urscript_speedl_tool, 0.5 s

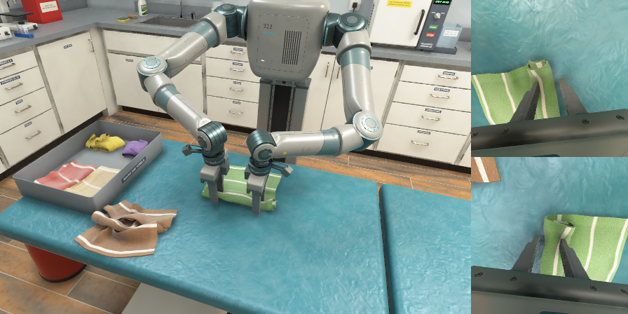R -45 704 807, 5 99 15, 31 -15 94, 45. L 95 703 764, 5 99 16, -31 16 -94, 45. Base. Camera 724, 1 56 83, 100 -3 0

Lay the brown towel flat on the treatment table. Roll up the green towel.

speedl(in_tool([0.001, 0.001, -0.001, -0.01, 0.00, 0.00]), a=5) # right
rq_move(179) # right
speedl(in_tool([-0.001, -0.001, 0.000, 0.00, 0.01, 0.00]), a=5) # left
rq_move(177) # left
set_base([0.000, 0.000, 0.000])
